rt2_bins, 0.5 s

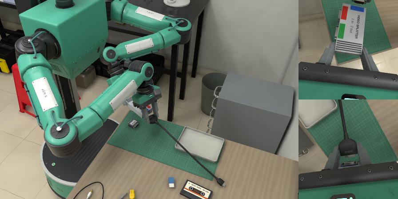R 536 -137 106, 27 -10 -96, -34 -94 0, 39. L 401 -75 101, 61 -23 -76, -35 -94 0, 57. Camera 915 -887 932, -35 67 -66, 89 46 0

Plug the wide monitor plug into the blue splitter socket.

0 122 133 126 130 130 126 188 128 128 128 128 128 128 145
